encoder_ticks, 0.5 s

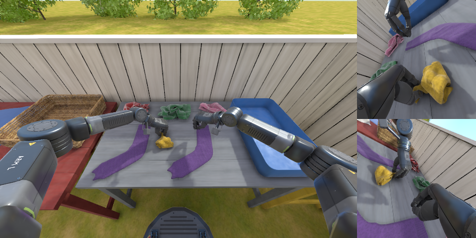R joints 60 44 -69 94 73 -38 -8, 538 -104 867, 15 19 -97, 60 76 24, 0, tips 14 43 123, 22 52 126, 4 50 126, -13 51 122, -27 53 110. L joints 77 33 -98 75 104 -39 -37, 540 95 796, 0 1 -100, -37 93 1, 1, tips 15 -34 124, 21 -51 126, 2 -48 126, -12 -47 122, -27 -49 109. Torso joints 293. Base. Head 0 43. Camera 95 0 1385, 70 0 -71, 0 -100 0
2727,2546,1264,3123,2884,1611,1954,0,14,43,123,22,52,126,4,50,126,-13,51,122,-27,53,110,2927,2418,927,2900,3230,1609,1624,1,15,-34,124,21,-51,126,2,-48,126,-12,-47,122,-27,-49,109,293,0,0,2048,2047,2538

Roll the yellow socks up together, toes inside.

2727,2547,1264,3125,2883,1611,1955,0,15,45,123,21,48,125,4,50,125,-13,51,122,-27,53,110,2939,2449,941,2952,3231,1602,1630,0,20,-70,107,19,-29,116,5,-37,120,-12,-48,122,-28,-50,109,293,0,0,2048,2047,2538
